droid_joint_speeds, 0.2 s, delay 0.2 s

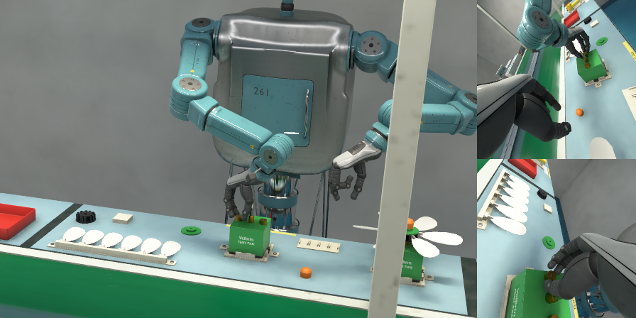R joints 75 -4 -102 69 86 -108 -159, 372 -37 102, 0 0 -100, -54 -84 0, 19, tips 14 29 124, 24 63 126, 7 62 125. L joints 35 63 -37 120 80 -62 -21, 407 232 204, 1 0 -100, -47 88 0, 16, tips 15 -25 124, 16 -68 125, 7 -44 74. Torso joints 348. Base. Camera 2046 339 810, -93 -21 -31, -24 97 5

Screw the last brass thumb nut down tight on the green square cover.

[-0.12, 0.26, 0.33, -0.27, 0.56, 0.34, 1.24, 1.00, 0.002, 0.037, -0.016, -0.003, -0.022, -0.005, 0.002, -0.021, -0.009, -0.01, -0.01, -0.01, -0.01, -0.02, 0.01, -0.01, 0.84, 0.000, 0.000, 0.000, 0.000, 0.000, 0.000, 0.000, 0.000, 0.000, 0.008, 0.000, 0.000, 0.00]
